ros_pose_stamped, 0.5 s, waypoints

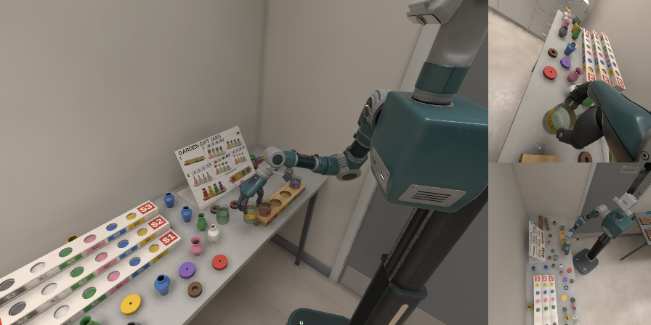R 437 -138 141, 1 1 -100, 72 69 1, 47, tips 16 15 125, 24 78 125, 5 77 125, -10 40 58, -21 40 52. Base. Camera 349 553 780, 15 -84 -53, -98 -19 3
pose: {position: {x: 0.4374, y: -0.1376, z: 0.1408}, orientation: {x: 0.390, y: 0.921, z: 0.006, w: 0.001}}
gripper: {position: 0.0470}
thumb: {thumb_x: 0.0155, thumb_y: 0.0155, thumb_z: 0.1245}
index: {index_x: 0.0241, index_y: 0.0778, index_z: 0.1253}
middle: {middle_x: 0.0053, middle_y: 0.0771, middle_z: 0.1252}
ring: {ring_x: -0.0095, ring_y: 0.0403, ring_z: 0.0576}
little: {little_x: -0.0213, little_y: 0.0403, little_z: 0.0523}
base: {forward: 0.0000, left: 0.0000, turn_left: 0.000}

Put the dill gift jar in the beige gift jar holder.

pose: {position: {x: 0.3846, y: -0.2362, z: 0.1816}, orientation: {x: 0.473, y: 0.881, z: 0.004, w: -0.001}}
gripper: {position: 0.0326}
thumb: {thumb_x: 0.0193, thumb_y: 0.0612, thumb_z: 0.1073}
index: {index_x: 0.0212, index_y: 0.0521, index_z: 0.1185}
middle: {middle_x: 0.0060, middle_y: 0.0535, middle_z: 0.1172}
ring: {ring_x: -0.0102, ring_y: 0.0430, ring_z: 0.0558}
little: {little_x: -0.0216, little_y: 0.0422, little_z: 0.0506}
base: {forward: 0.0002, left: 0.0000, turn_left: 0.000}
